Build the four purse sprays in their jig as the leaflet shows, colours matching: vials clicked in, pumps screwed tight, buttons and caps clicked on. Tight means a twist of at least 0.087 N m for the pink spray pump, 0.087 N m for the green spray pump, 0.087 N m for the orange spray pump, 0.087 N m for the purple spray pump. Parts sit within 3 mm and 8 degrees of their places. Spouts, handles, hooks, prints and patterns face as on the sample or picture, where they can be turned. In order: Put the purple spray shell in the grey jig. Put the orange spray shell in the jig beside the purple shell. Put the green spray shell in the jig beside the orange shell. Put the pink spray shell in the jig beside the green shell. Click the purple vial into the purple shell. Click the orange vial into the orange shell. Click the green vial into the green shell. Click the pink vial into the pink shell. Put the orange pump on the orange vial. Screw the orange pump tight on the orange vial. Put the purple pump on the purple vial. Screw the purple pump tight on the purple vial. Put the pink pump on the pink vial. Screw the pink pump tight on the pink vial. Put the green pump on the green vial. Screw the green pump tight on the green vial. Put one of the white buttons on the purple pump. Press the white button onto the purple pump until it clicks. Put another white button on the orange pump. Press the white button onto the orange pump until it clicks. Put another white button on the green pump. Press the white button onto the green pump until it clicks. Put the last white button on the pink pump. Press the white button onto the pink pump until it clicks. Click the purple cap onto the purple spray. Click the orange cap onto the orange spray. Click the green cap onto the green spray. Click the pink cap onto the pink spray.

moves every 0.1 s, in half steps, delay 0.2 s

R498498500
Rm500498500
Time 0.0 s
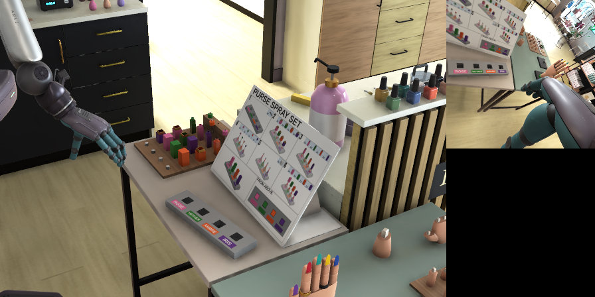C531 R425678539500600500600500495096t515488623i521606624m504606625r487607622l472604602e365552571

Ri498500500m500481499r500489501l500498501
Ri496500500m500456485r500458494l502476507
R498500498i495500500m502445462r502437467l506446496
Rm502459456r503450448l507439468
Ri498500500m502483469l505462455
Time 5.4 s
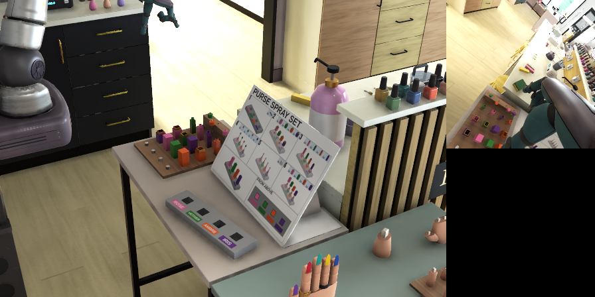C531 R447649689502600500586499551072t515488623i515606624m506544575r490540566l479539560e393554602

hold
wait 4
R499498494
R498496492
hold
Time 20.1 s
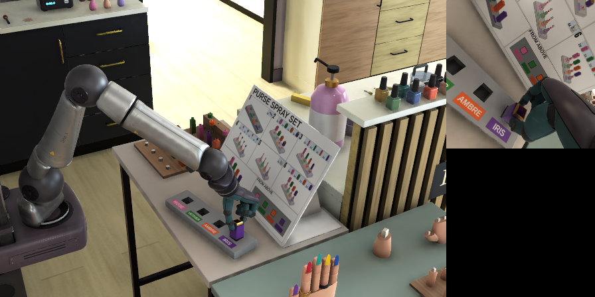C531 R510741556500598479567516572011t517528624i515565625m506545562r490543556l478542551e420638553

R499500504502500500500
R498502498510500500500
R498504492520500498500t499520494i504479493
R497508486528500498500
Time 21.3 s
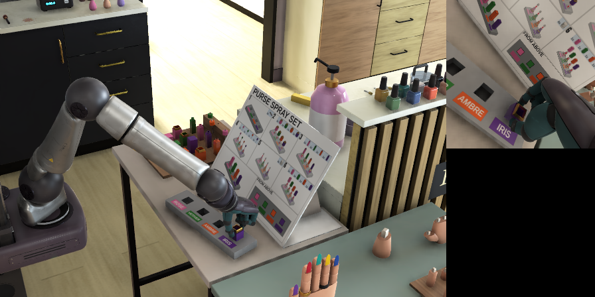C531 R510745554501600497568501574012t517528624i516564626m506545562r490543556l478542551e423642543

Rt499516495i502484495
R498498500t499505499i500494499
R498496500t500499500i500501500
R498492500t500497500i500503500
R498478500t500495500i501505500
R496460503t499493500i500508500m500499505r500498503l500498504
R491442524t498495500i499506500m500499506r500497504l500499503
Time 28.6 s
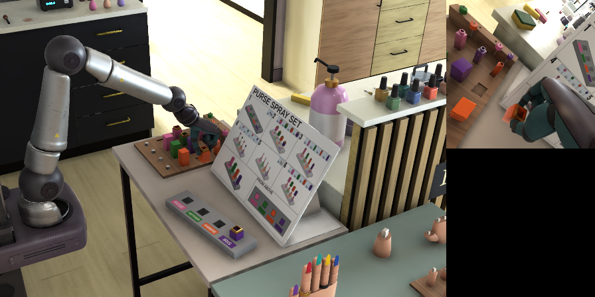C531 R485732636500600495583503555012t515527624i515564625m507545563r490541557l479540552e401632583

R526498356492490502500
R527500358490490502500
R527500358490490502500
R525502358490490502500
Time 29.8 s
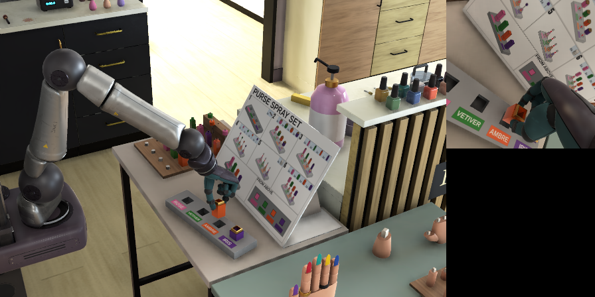C531 R497737571499598481576513564012t515527624i515564625m507545563r490543556l478541551e407631560

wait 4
R498498500
hold
hold
R498504502
R496510503
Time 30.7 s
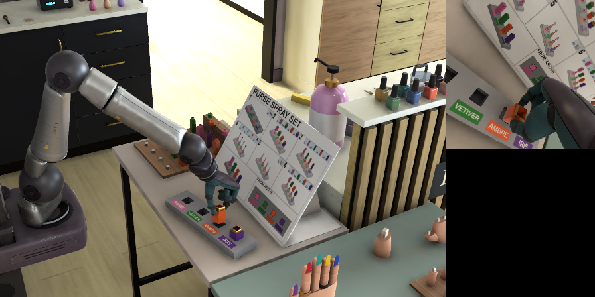C531 R498739569499598480576514564012t515527624i515564625m507545563r490543556l478541551e408632559

R496514503
R498512500
R498508500
R498506500
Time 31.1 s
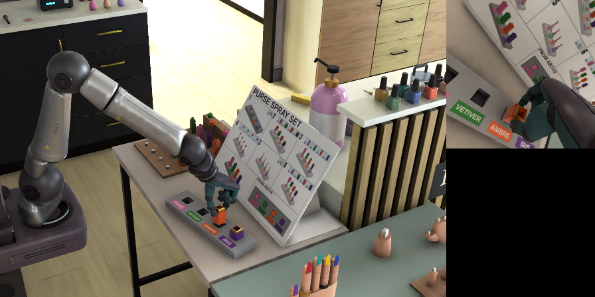C531 R498740570499598480576514564012t515527624i515564625m507545563r490543556l478541551e409632559

R498502502
R499500504
R499500504
R498500502502500500500
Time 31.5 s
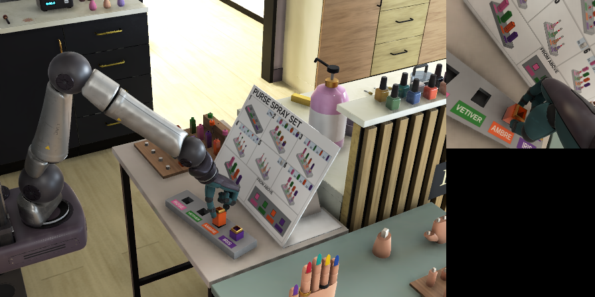C531 R498741570498598480576514564012t515527624i515564625m507545563r490543556l478541551e410633559

R497502496510500500500
R496504493518500500500
R497508486526500499500
R499510484530500498500
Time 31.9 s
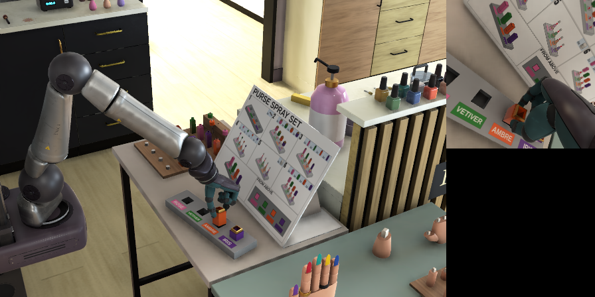C531 R498742570498599483576512564012t515527624i515564625m507545563r490543556l478541551e410633558

R499514486524500497500e512512459
R498514490516500497500
R497516496508500498500
R498512498
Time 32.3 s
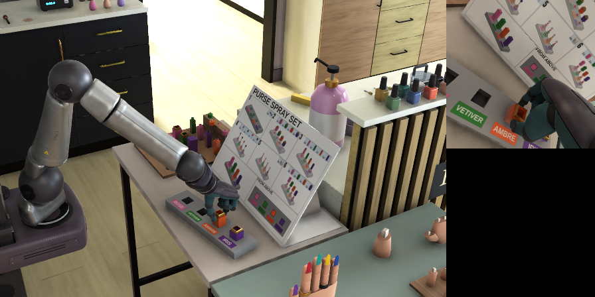C531 R498744569499600497576502565012t515527624i515564625m507545563r490543556l478541551e412634550

hold
R498504500
hold
hold
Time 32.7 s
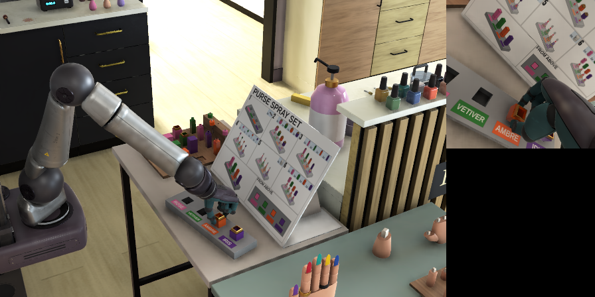C531 R498746569500600500576501565012t515527624i515564625m507545563r490543556l478541551e413635548

hold
R498498500t502511497i502489497
Rt500499500i500499500
R498494498t500498500i500502500
R498490498t500496500i500504500
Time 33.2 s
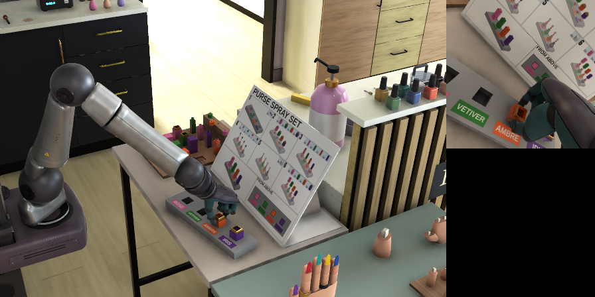C531 R498746569500600500576501565013t515527624i515564625m507545563r490543556l478541551e413636548

R498476498t500494500i500508500m500500502r500499502l500499501
R498460502m500499507r501497503l501498505
R493444524t500497500m500498507r500498506
R486438550500502500500m500499507r500499504
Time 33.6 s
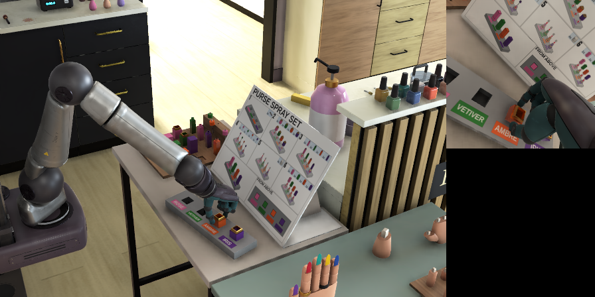C531 R497744569500600500576501565021t515521624i515570625m507545564r490542557l478541551e412635549

R474448583m499500505l500500502
R469462608500504500500r500500502l500500502
R464476624500504500500m500500502r500500502
R463484630500504500500r500500502l501500502
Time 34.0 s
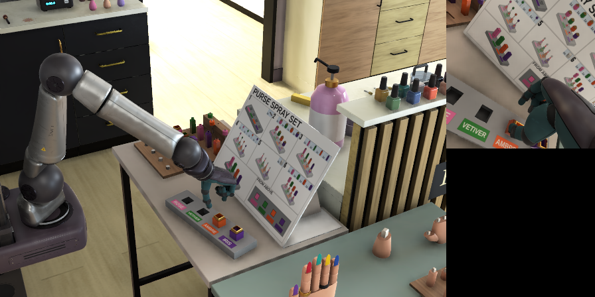C531 R495735578500600499576501565024t515520624i515573625m506543572r490540562l478539556e406632554

R461490630500506500500m500500501r500500502
R461494630r500500502l500500502
R461496630502506500500r500500502
R461496630502506500500l500500501
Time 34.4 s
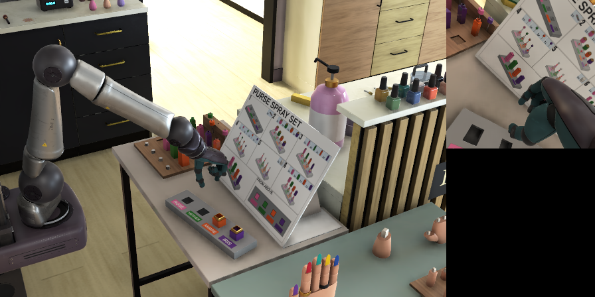C531 R489732599499600499578501563024t515520624i515574625m506543574r490540564l479539558e401630561

R461496630502508500500
R461496632
R463496632502508500500
R461496632500508500500
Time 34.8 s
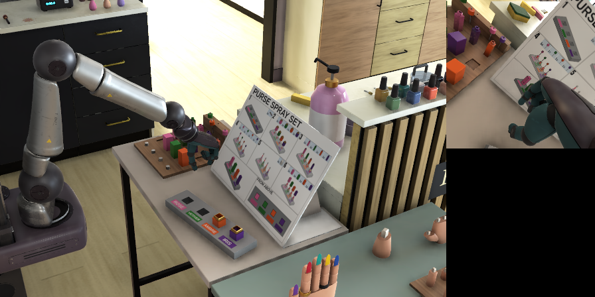C531 R483732620499600499580501560024t515520624i515574625m506543574r490540566l478539560e399629569

R461496632500508498500
R461496632500506498500
R461496632502506498500
R461496630502506500500
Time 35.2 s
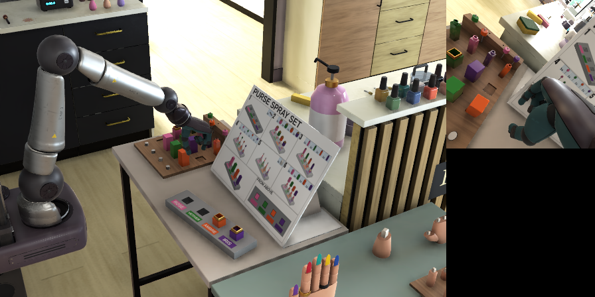C531 R477732642500600499583501556024t515520624i515574625m506543574r490540566l478539560e398630579

R461496630502506500500
R461498630502506500500
R462502626
R466504615502504500500
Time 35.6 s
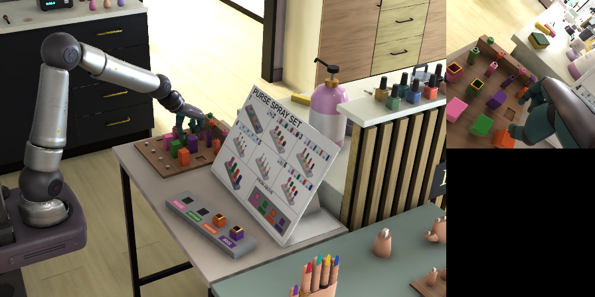C531 R471731664500600500584500554024t515520624i515574625m506543574r490540566l478539560e396633592

R473508591
R478510566
R487508537
hold
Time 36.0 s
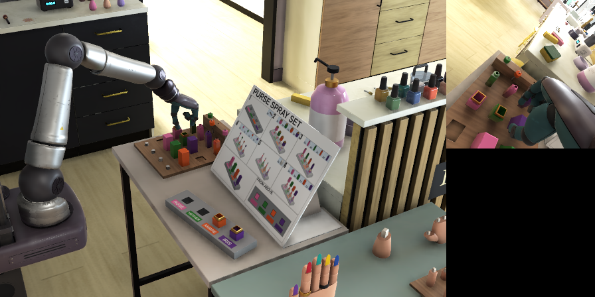C531 R466733683500600500585500552024t515520624i515574625m506543574r490540566l478539560e394638604

hold
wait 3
R499498496
R501498496
hold
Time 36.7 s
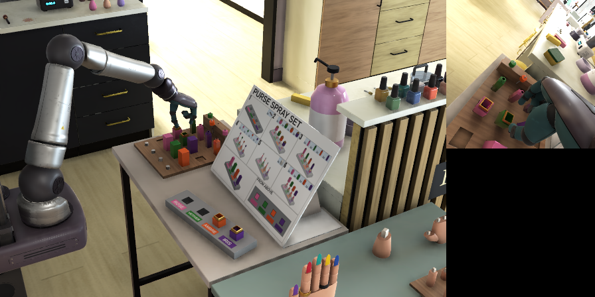C531 R465734686500600500585500552024t515520624i515574625m506543574r490540566l478539560e394640608

hold
R499498496
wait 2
R499512496
R499528496
R499546496
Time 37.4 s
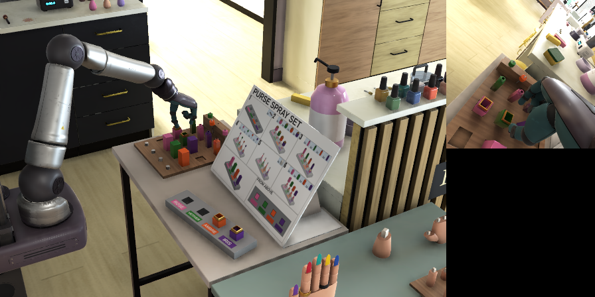C531 R465733686500600500585500552024t515520624i515574625m506543574r490540566l478539560e394640608

R500556498500502500500
R500556498
R498548498
R500528498
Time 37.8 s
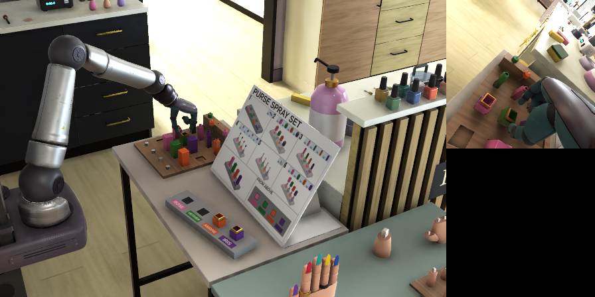C531 R465740686500600500586500552024t515520624i515574625m506543574r490540566l478539560e395642611

R499512496
hold
hold
hold
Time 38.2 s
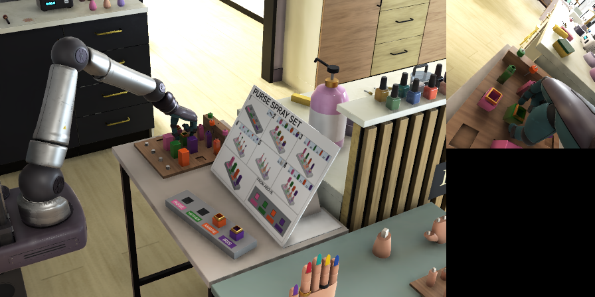C531 R465746686500600500586500551024t515520624i515574625m506543574r490540566l478539560e395644614

Rt500505500i500495500
hold
Ri500495500
Rt500503500i500494500
Rt500503500
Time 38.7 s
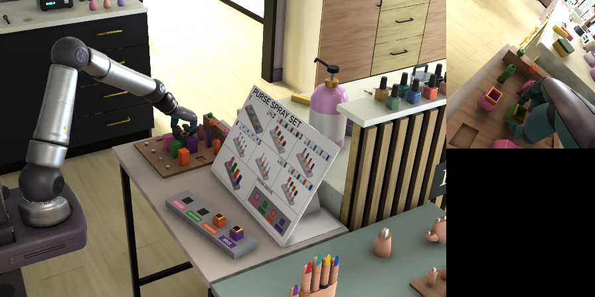C531 R465746686500600500586500551019t515523624i515570626m506543574r490540566l478539560e395644614

Rt500503500i500494500
Rt500501500i500499499
Rt501506499i501491498m500500499r500500499l501500499
Rt501515496i502484495m500500497r500500497l501500497
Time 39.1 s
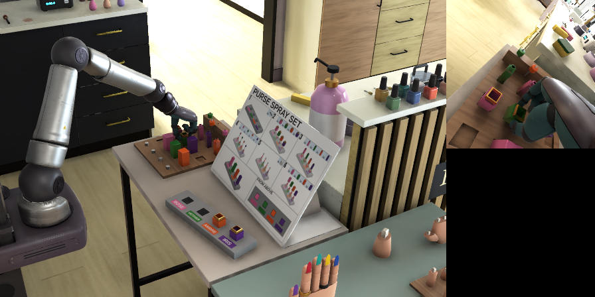C531 R465746686500600500586500551014t515526624i515566626m506543574r490540566l478539560e395644614

Rt502521494i503479493
R500490498m500500497r500500497l501500497
R500470498t502522494i504479493m500500497r500500497l501500497
R499440494500498500500m500500497
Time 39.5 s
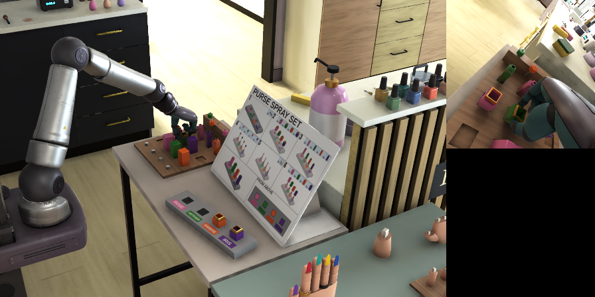C531 R465746686500600500586500551012t515527624i515563625m506543572r490540563l479539557e395644614

R502408487m500500497r500500497l500500498
R505394466498498500500t502521493i502479492m500500497l500500498
R512396438496496501500m500500497r500501497l500500498
R518418407494494501500
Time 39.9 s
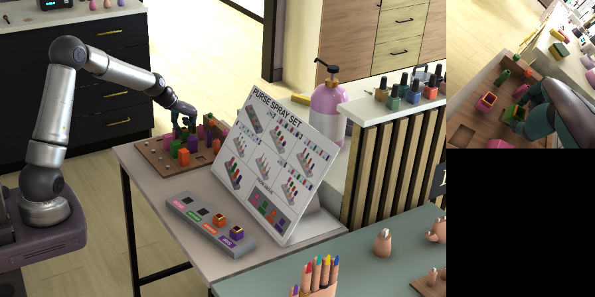C531 R465739685500600500586500552011t515527624i517564626m506544568r490540560l479539554e394641610

R521452382494494501500m500500497l500501499
R523482369492494500500
R525500362492494500500m500501498r499501499l500501499
R525508362492494502500
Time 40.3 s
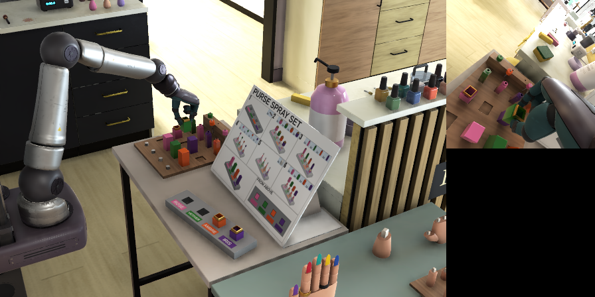C531 R468724673500600498584502554011t515527624i515563625m506544565r490541558l479539552e394634596

R527512360492492502500
R527512360492492502500m500501500r500501499l500501499
R527512360492492502500
R527512358492494502500
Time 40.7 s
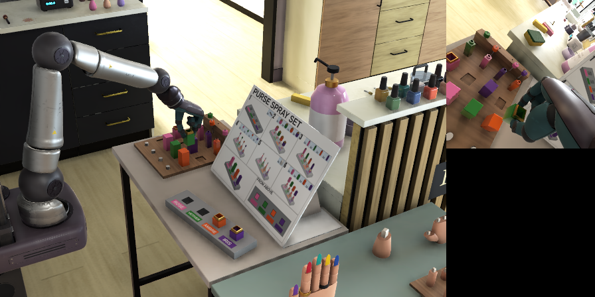C531 R472725650500600493582504557012t515527624i515564625m506545563r490542557l478540552e393630584

R525512358492492502500
R525512360492492502500
R527514360492492502500
R527514360492494502500
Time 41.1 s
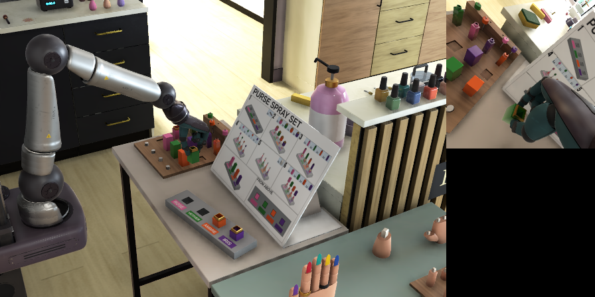C531 R477728627499599489580508560012t515527624i515564625m506545563r490542556l478541551e392628575

R527514360492494502500
R526518364492494500500
R523528371492494500500
R520536394
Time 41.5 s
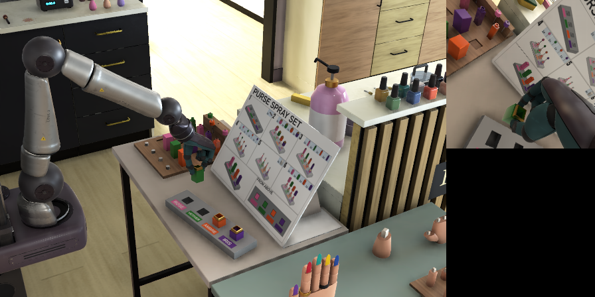C531 R482730604498599485577511562012t515527624i515564625m506545563r490542556l478541551e392628570

R514542426496498501500
R508534458
R502522479
hold
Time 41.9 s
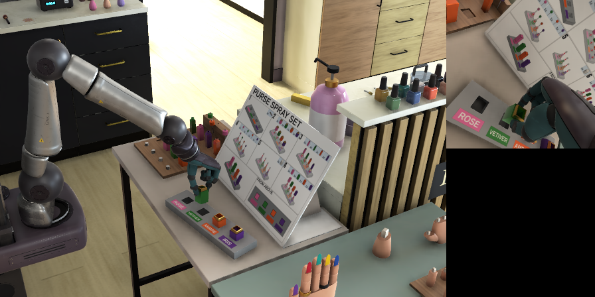C531 R485735586499598481576513564012t515527624i515564625m506545563r490542556l478541551e396629568

hold
hold
hold
hold
hold
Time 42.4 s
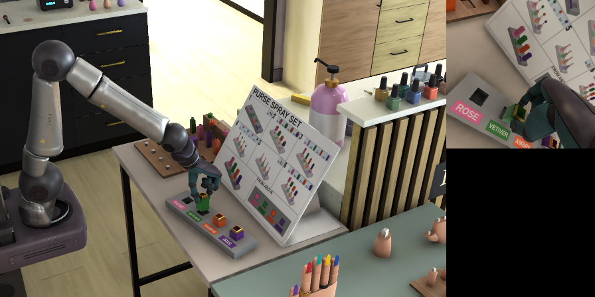C531 R486738583499598481576514564012t515527624i515564625m506545563r490542556l478541551e398629568

R498500500
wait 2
R500504500
R500510502
R500512502
R500512500
hold
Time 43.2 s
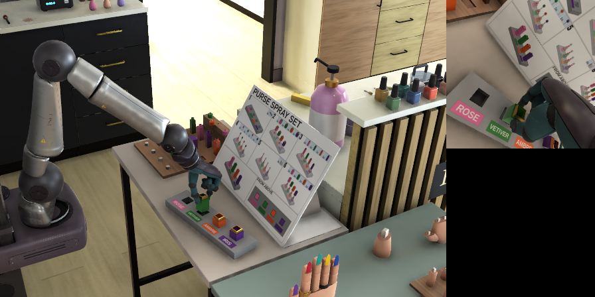C531 R486739584499598481576514564012t515527624i515564625m506545563r490542556l478541551e399629568

R498504500
R498502502
R499502504
R499500504
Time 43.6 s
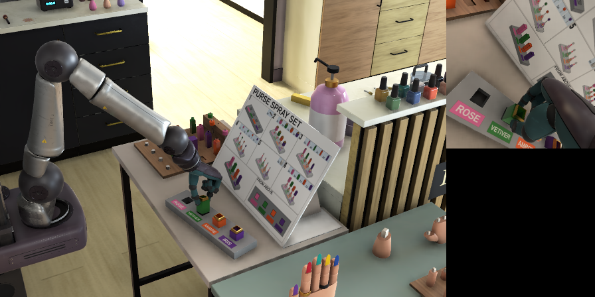C531 R486741584499598481576514564012t515527624i515564625m506545563r490542556l478541551e400629568

R498500502502500502500
R499502496510500500500
R498504490520500500500
R497508484526500499500
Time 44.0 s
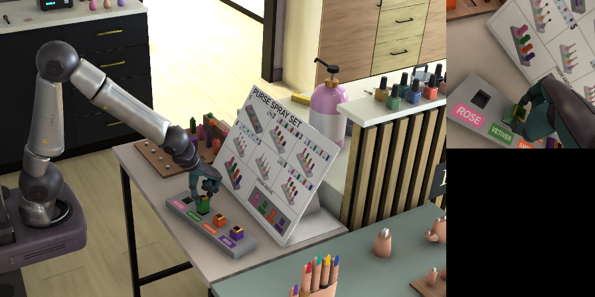C531 R486741584498598481576513564012t515527624i515563625m506545563r490542556l478541551e401630568

R497512484530500498500
R499514486524500497500
R500514490
R499514496508500498500
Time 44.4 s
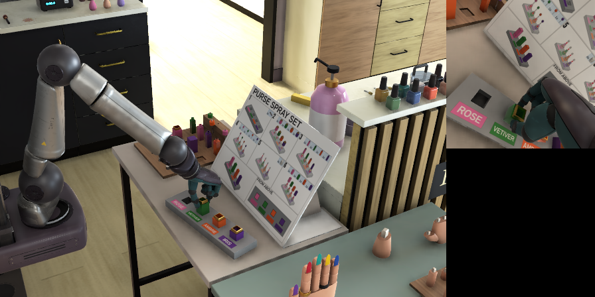C531 R486743583499600495576504565012t515527624i515563625m506545563r490542556l478541551e403630563

R498514498
hold
hold
hold
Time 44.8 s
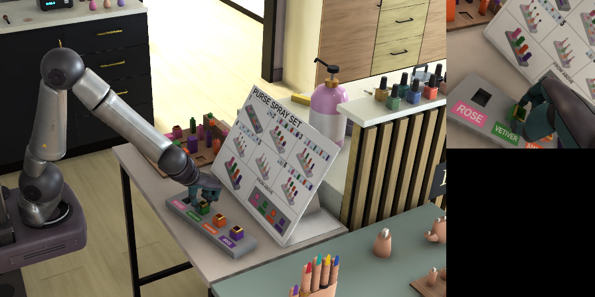C531 R486745582499600500576500565012t515527624i515563625m506545563r490542556l478541551e405631561

hold
Rt502511497i502489497
Rt500499500i500499500
R500496500t500498500i500502500
R500490500t500496500i500504500
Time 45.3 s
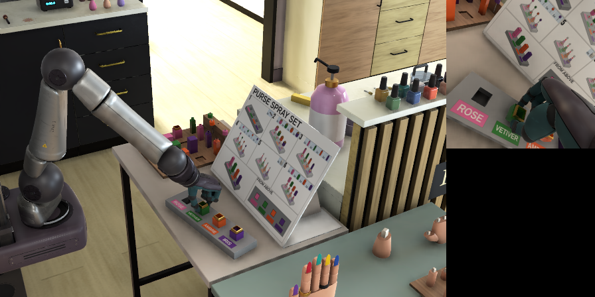C531 R486745582499600500576500565013t515526624i515564626m506545563r490542556l478541551e406631560

R498476498t500493500i500509500m500500502r500499502l500499501
R496460503i500509500m500498506r500497503l501498505
R493446524500502500500t500498500i500505500m500498507r500499506l501498505
R486440552m500499507r500499504l501498504
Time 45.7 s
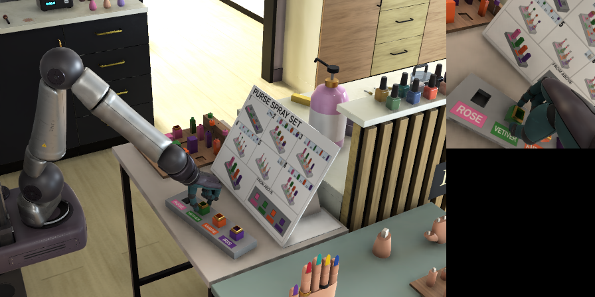C531 R486743582499600500576500565022t515521624i515571626m506545564r490542557l478541551e405631561

R478446584500504500500m500500505r500500503l500500504
R473458607500504500500m500500504r500500502
R469472622500506500500r500500502l500501503
R466482627500506500500r500500502
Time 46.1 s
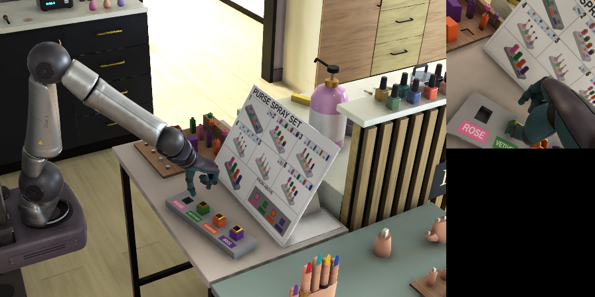C531 R484734591499600500577500564024t515520624i515574626m506543572r490540562l478539557e397629564

R467486629500508500500r500500502l501500501
R465490631500508500500r500500502
R467490631502510498500
R467492631502510498500
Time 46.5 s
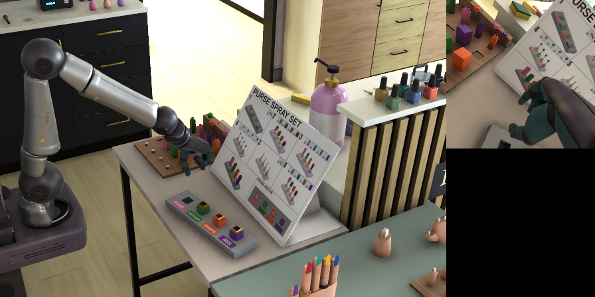C531 R478732612499600499579501561024t515520624i515574626m506543574r490540565l479539560e392628568

R467490631502510500500
R466492633502510500500
R466490633500510500500
R465492631500510500500e489514580
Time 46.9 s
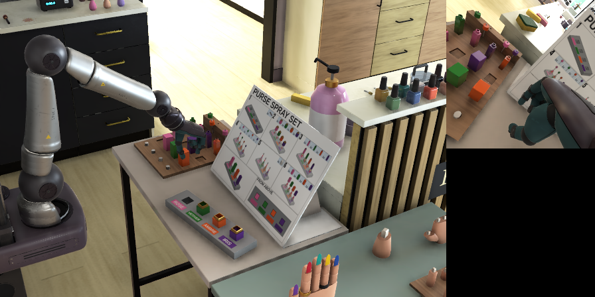C531 R473730634499600500582501557024t515520624i515574626m506543574r490540566l479539560e392628574

R467492631500510500500
R465492631502510498500
R465492631502510498500
R465494629502508498500
